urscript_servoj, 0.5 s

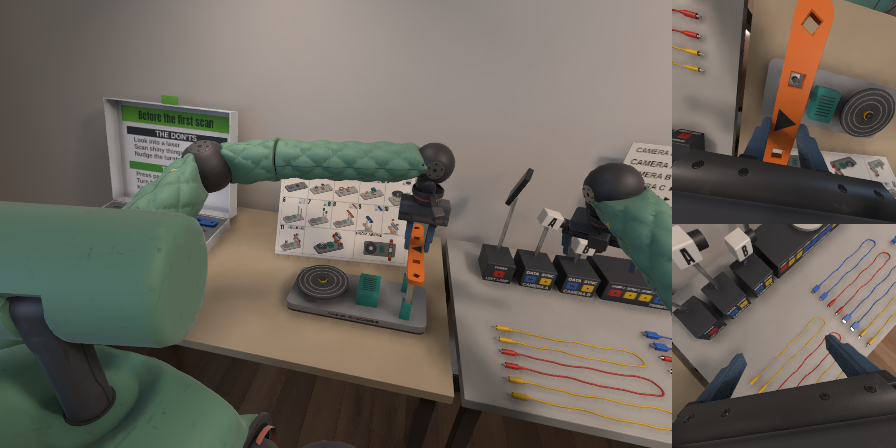R joints 117 85 -91 107 -108 101 -135, 653 -711 255, 32 -35 -88, -53 -84 14, 110. L joints 107 -4 -86 82 106 -95 -93, 660 -329 205, 0 0 -100, -1 100 0, 35. Torso joints 479. Base. Camera -105 -267 679, 85 16 -50, 21 -98 6
servoj([2.0338, 1.4898, -1.5942, 1.8646, -1.8827, 1.7702, -2.3514]) # right
rq_move(0) # right
servoj([1.8622, -0.0618, -1.5001, 1.4249, 1.8444, -1.6564, -1.6179]) # left
rq_move(173) # left
set_torso([0.479])
set_base([0.000, 0.000, 0.0000])

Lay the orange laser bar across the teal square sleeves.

servoj([1.8465, -0.0598, -1.5070, 1.4355, 1.8308, -1.6469, -1.6125]) # left
rq_move(187) # left
set_base([0.000, 0.000, -0.0001])
